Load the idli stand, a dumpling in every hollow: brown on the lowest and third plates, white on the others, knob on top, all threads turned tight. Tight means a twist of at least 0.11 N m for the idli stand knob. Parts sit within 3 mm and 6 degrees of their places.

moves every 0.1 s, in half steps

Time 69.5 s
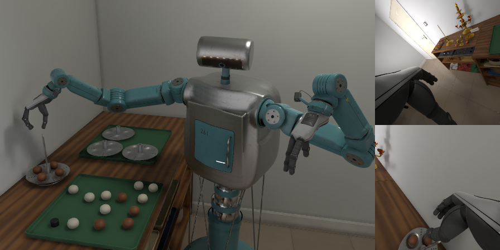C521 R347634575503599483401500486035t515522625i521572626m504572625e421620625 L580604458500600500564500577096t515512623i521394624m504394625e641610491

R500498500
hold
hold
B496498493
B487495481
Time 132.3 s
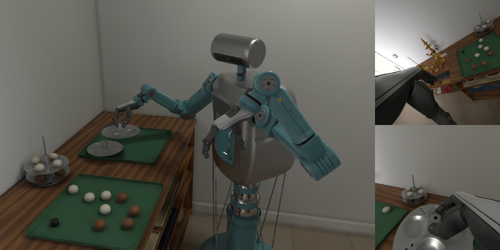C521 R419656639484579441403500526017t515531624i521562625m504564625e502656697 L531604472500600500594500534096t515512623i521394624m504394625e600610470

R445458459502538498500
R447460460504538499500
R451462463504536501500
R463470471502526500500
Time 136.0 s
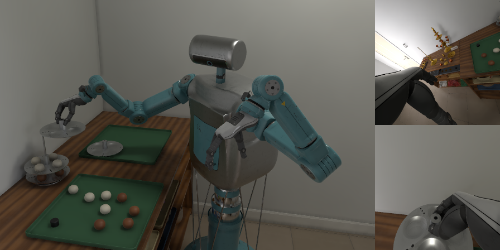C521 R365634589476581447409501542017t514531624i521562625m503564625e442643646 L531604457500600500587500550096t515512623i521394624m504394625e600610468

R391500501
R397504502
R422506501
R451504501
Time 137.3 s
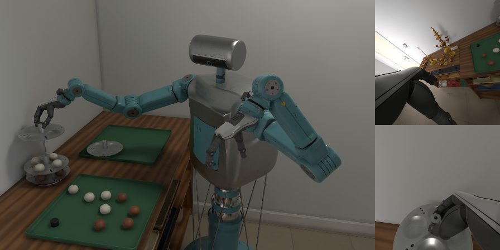C521 R345639590477582447408501540017t515531624i521562625m504564625e437632637 L531604457500600500587500550096t515512623i521394624m504394625e600610468

R500522500
R500516500
R500508500
hold
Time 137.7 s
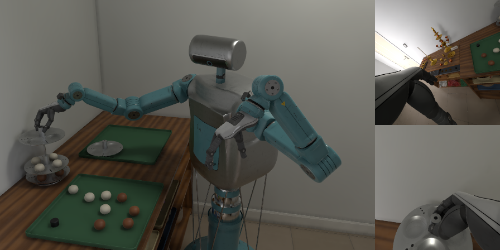C521 R345643589477581447408500540017t515531624i521562625m504564625e437634638 L531604457500600500587500550096t515512623i521394624m504394625e600610468

hold
hold
hold
R500510500
R502524500
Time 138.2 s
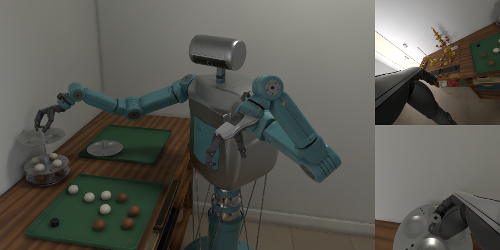C521 R345644590477581446408500540017t515531624i521562625m504564625e438634638 L531604457500600500587500550096t515512623i521394624m504394625e600610468

R502544500
R500558500
R500566500500498498500
R500566500e510520508
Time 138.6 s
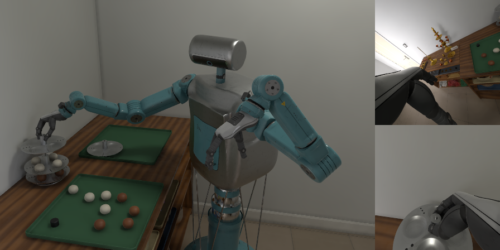C521 R345655590478582447408501539017t515531624i521562625m504564625e440639638 L531604457500600500587500550096t515512623i521394624m504394625e600610468

R500558500
R500548502
R502534500
R500520500t502516495i499490497m501494498
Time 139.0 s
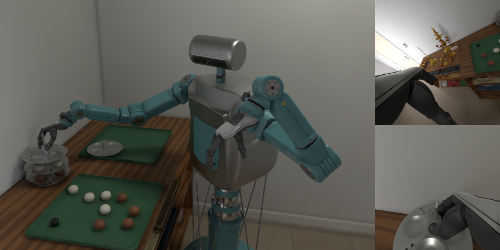C521 R345666590478582446408501539017t515531624i521562625m504564625e442643639 L531604457500600500587500550096t515512623i521394624m504394625e600610468

R500510500t501505499i500496499m500498500
Rt500499500i500501500m500501500
Rt500499500i500501500m500501500
Rt500499500i500502500m500502500
Rt500498500i500502500m500502500
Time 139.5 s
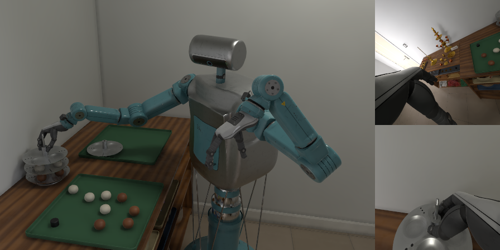C521 R345667590478582446408501539021t515528624i521564625m504566625e442643639 L531604457500600500587500550096t515512623i521394624m504394625e600610468

R502500502t500494500i500506500m500506500
R506494511t500490500i500511500m500510500
R513484525i500509500m500508500
R530472541502498498500
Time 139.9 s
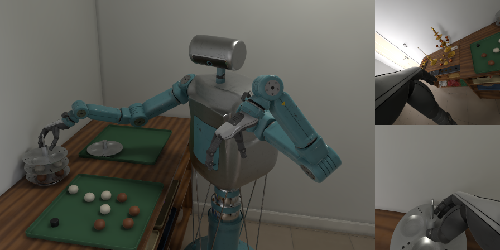C521 R346665592478582446408501539038t515520624i521573625m504574625e442644642 L531604457500600500587500550096t515512623i521394624m504394625e600610468

R549464548504492499500
R571468513511484496500
R586478472515478495500t500498500i500502500m500502500
R592488442518474494500
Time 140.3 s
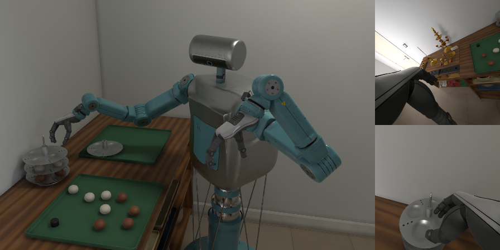C521 R362659594486586452404500528043t515518624i521576625m504576625e446648651 L531604457500600500587500550096t515512623i521394624m504394625e600610468

R590494434518474494500i500502500e503504495
R589502429520474494500
R589506429519474496500
R591512432519472498500
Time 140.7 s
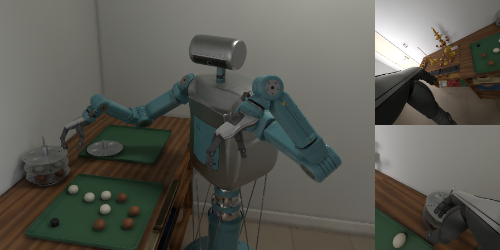C521 R381660580496593462400500510045t515517624i521577625m504577625e446649648 L531604457500600500587500550096t515512623i521394624m504394625e600610468

R592516434519474498500
R591522438519474498500
R591528440516474500500
R590536444516474501500
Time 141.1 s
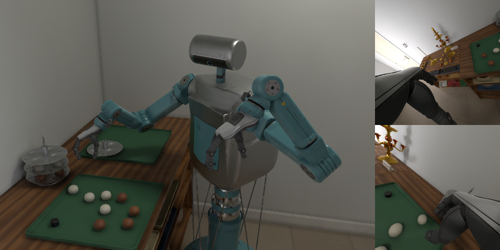C521 R401665567502597475400500491045t515517624i521577625m504577625e448652642 L531604457500600500587500550096t515512623i521394624m504394625e600610468

R591540448516476501500e511516476
R590544452516478501500
R590548454516478503500
R592550455516476503500
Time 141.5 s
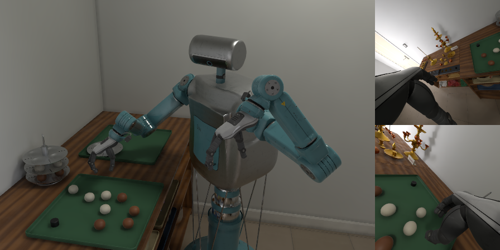C521 R420675557503599487403500475045t515517624i521577625m504577625e452657637 L531604457500600500587500550096t515512623i521394624m504394625e600610468

R590550454516476503500
R585550457516478503500
R580546462515480505500
R562534471509484504500
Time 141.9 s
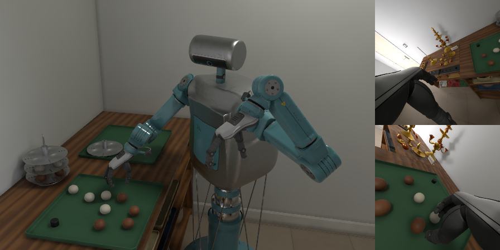C521 R437685549501600498408500460045t515517624i521577625m504577625e457661630 L531604457500600500587500550096t515512623i521394624m504394625e600610468

R539522480505490503500
R518510492
R505504497
hold
hold
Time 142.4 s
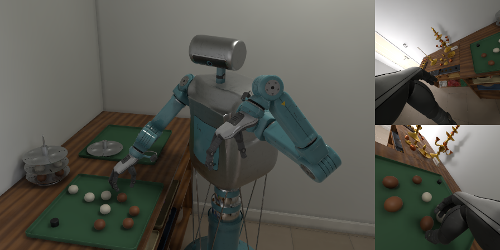C521 R441687548500600500410500457045t515517624i521577625m504577625e459662628 L531604457500600500587500550096t515512623i521394624m504394625e600610468

hold
R494508499
R491520496
R487538495e501502506
R489548495t500503500i500497500m500498500
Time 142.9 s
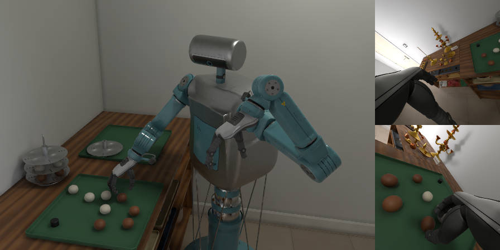C521 R439691547500600500410500457045t515517624i521577625m504577625e459663628 L531604457500600500587500550096t515512623i521394624m504394625e600610468

R492544498t500506500i500495500m500495500
R498532500
R500516500t500505500i500495500m500495500
Rt500499500i499500500m500495500
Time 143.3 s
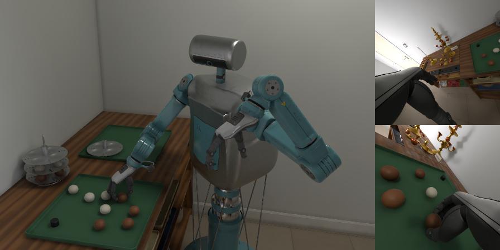C521 R438697546500600500410500457037t515521624i521573625m504573625e461664629 L531604457500600500587500550096t515512623i521394624m504394625e600610468

Rt500502500i500499500m501500500
Rt501505499i500497499
Rm500501499
R500498500m499499499
R500486500m499498500
R498468502
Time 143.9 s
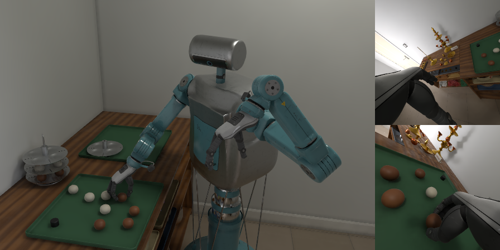C521 R438697547500600500410500457035t515522624i521572625m504572625e461664629 L531604457500600500587500550096t515512623i521394624m504394625e600610468

R488442508
R471422520
R450426540500502498500e462468522
R432440557500504498500e460468540
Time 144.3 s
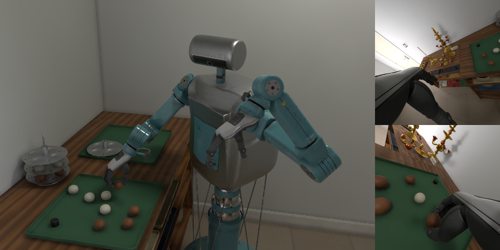C521 R434685549500600500409500458034t515522624i521572625m504572625e455659631 L531604457500600500587500550096t515512623i521394624m504394625e600610468

R422456565500506500500e466472552
R418466568502506500500
R415472569502506500500t500504500i499497500
R415472569
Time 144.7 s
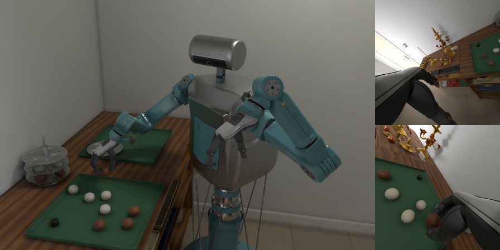C521 R418676563500600500408501461034t515523624i521572625m504572625e449654642 L531604457500600500587500550096t515512623i521394624m504394625e600610468

R415474571500504500500i500496500m501498500
R415474571500506500500t500505499
R415474569500506502500i500495499m500497499
R415474569500506502500t500506499
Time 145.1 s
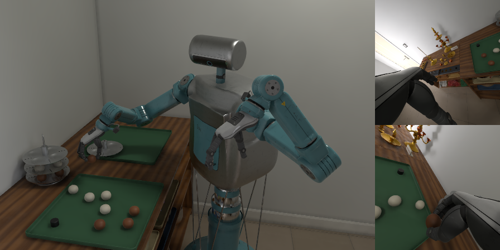C521 R398670580500600500406500465033t515523624i521571625m504571625e446648652 L531604457500600500587500550096t515512623i521394624m504394625e600610468

R415474569e486464536
R414474567500504500500e485462530
R410476564500506500500
R408478558500506500500
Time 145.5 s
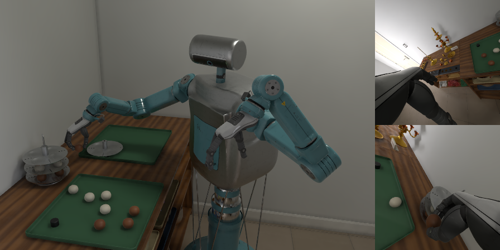C521 R380664594501600500405501468031t515524624i521570625m504570625e443641658 L531604457500600500587500550096t515512623i521394624m504394625e600610468

R401480548500506502500
R397484539500506502500
R396490524502506502500
R402496509502504502500
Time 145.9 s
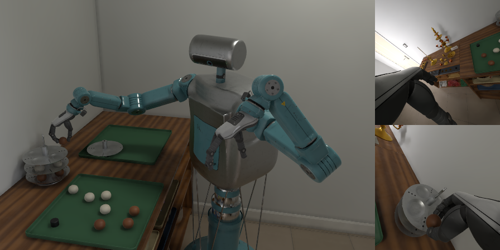C521 R359661603501600500404501472031t515524624i521570625m504570625e438633651 L531604457500600500587500550096t515512623i521394624m504394625e600610468

R426500500
R452500496500502502500
R477500495
hold
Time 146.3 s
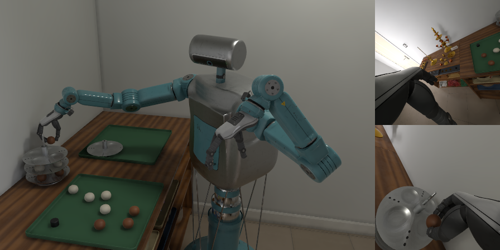C521 R347661603500600500404500473031t515524624i521570625m504570625e434625641 L531604457500600500587500550096t515512623i521394624m504394625e600610468

hold
hold
hold
R500508500
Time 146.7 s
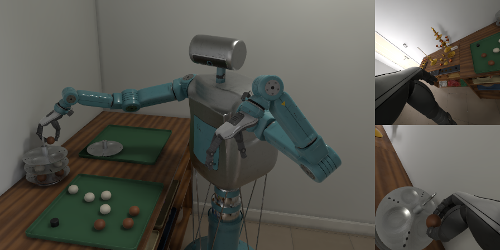C521 R347661603500600500404500473031t515524624i521570625m504570625e434625641 L531604457500600500587500550096t515512623i521394624m504394625e600610468

R502518500
R502534500
R500542500
R500540500
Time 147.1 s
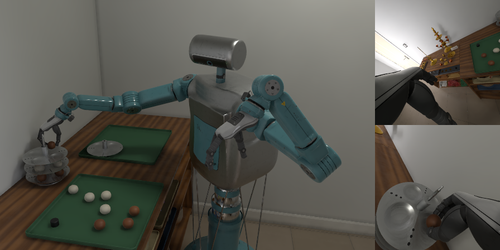C521 R347668603500600500404500473031t515524624i521570625m504570625e435628641 L531604457500600500587500550096t515512623i521394624m504394625e600610468

R500526500t500504499i500498500
R500514500t500501500i500499500m500499500
Rt500499500i500501500m500501500
Rt500498500i500501500m500502500
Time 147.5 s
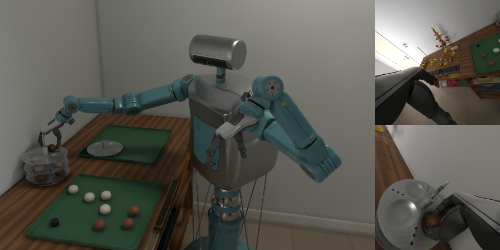C521 R347671603500600500404500473032t515523624i521570625m504570625e436629640 L531604457500600500587500550096t515512623i521394624m504394625e600610468

R500498500t500498500i500502500m500503500
R500484500t500497500i500503500m500503500
R504466501t500495500i500505500m500505500
R521442505
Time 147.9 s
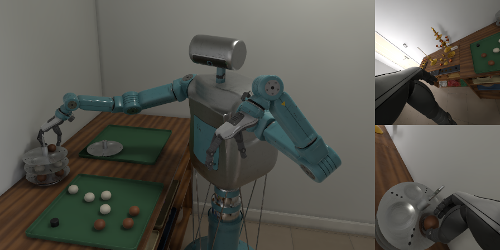C521 R348666603500600500404500473041t515519624i521575625m504575625e435628641 L531604457500600500587500550096t515512623i521394624m504394625e600610468

R545430508i500503500
R576452506
R599486497500500498500e525538573
R606516476
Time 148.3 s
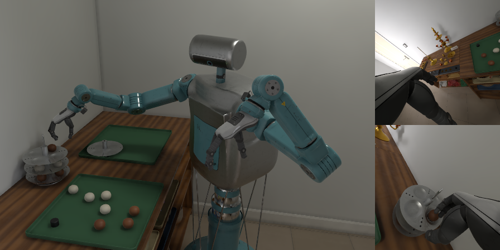C521 R364658603499600500404499474044t515517624i521577625m504577625e439634654 L531604457500600500587500550096t515512623i521394624m504394625e600610468

R602530455
R596540437
R589544429
R584544426500500498500
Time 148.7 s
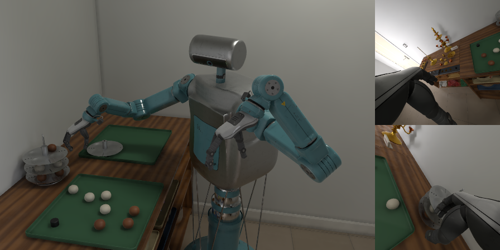C521 R384667590500600500404500474044t515517624i521577625m504577625e443642656 L531604457500600500587500550096t515512623i521394624m504394625e600610468

R580544425
R580546425
R578546425
R575544428e516530456
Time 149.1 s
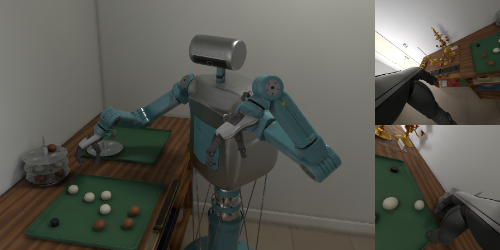C521 R398675576500600500403500474044t515517624i521577625m504577625e447650647 L531604457500600500587500550096t515512623i521394624m504394625e600610468

R570540433e516526456
R554530448e514520464
R536518467
R518508485
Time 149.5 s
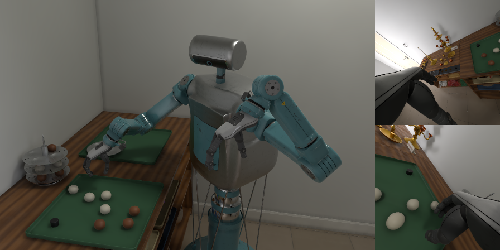C521 R410681565500600500403500474044t515517624i521577625m504577625e450655640 L531604457500600500587500550096t515512623i521394624m504394625e600610468

R505504495
hold
hold
hold
B500501504
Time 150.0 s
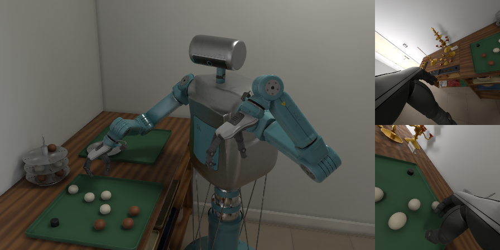C521 R411682564500600500404500474044t515517624i521577625m504577625e450655639 L531604457500600500587500550096t515512623i521394624m504394625e600610468

B503503516
B506505533
B509508549
B511510559
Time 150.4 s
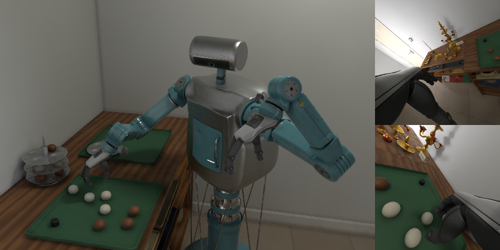C521 R414682545500600500407500463044t515517624i521577625m504577625e446655627 L546604452500600500580500560096t515512623i521394624m504394625e610610469

B513511565
B513511565
B511511560
B509509549
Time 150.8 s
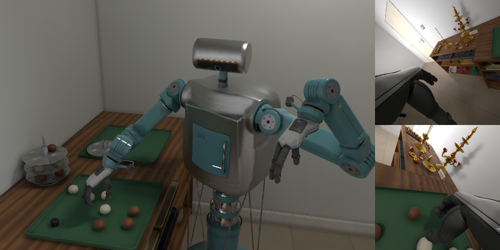C521 R423682515500600500415500448044t515517624i521577625m504577625e440655599 L569604446500600500569500572096t515512623i521394624m504394625e632610476

B506506535
B503503518
hold
hold
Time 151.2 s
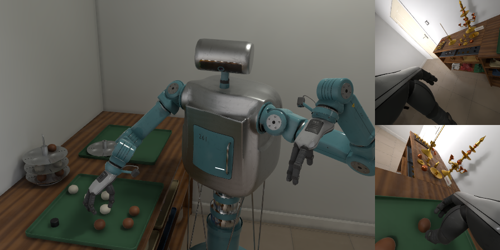C521 R429682505500600500418500442044t515517624i521577625m504577625e440655588 L579604446500600500564500577096t515512623i521394624m504394625e639610479

hold
hold
R500502500
R497514497
R491530494
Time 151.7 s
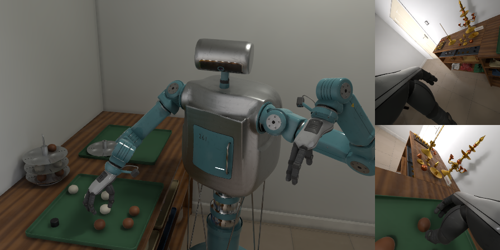C521 R428683505500600500418500442044t515517624i521577625m504577625e440655589 L579604446500600500564500577096t515512623i521394624m504394625e639610479

R490554492
R487570493t500504500i500497500m500498500
R491564496t500506500i500495500m500496500
R497544497i500495500
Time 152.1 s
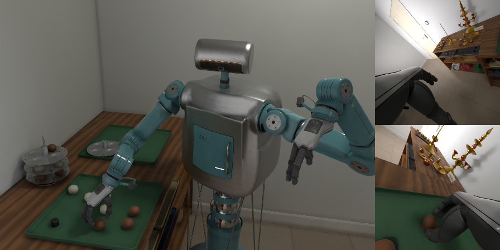C521 R426695503500600501418501442040t515520624i521574625m504575625e443658590 L579604446500600500564500577096t515512623i521394624m504394625e639610479

R500522498t500505500i500495500m500496500
R500508500t500499500i499500500m500496500
Ri500501500m500496501
Rt501504499i500498499m500501500
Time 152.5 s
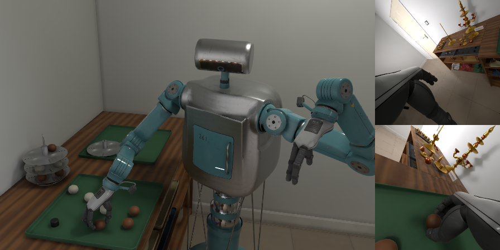C521 R426698503500600500418500442036t515521625i521572626m504572625e443659590 L579604446500600500564500577096t515512623i521394624m504394625e639610479

Rt501507499i500496499m500501500
R500498500t501506499
R500484500i500497500
R498464502t500503500
